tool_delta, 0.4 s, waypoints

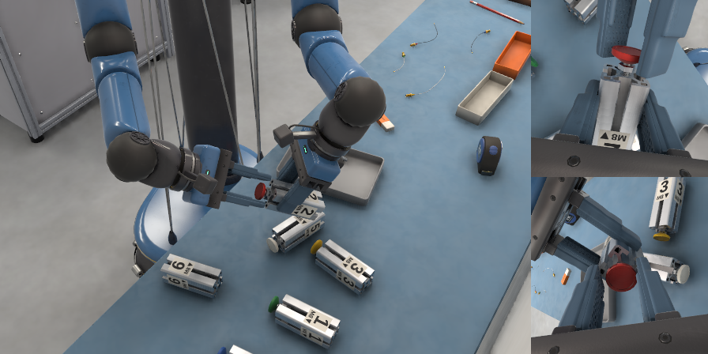R -13 714 642, 86 50 15, -23 61 -76, 35. L 31 736 649, -50 86 -8, -16 0 99, 40. Camera 870, 0 73 69, 100 0 0

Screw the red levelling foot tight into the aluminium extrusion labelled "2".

R499501500500499391500 L500500499500500500460
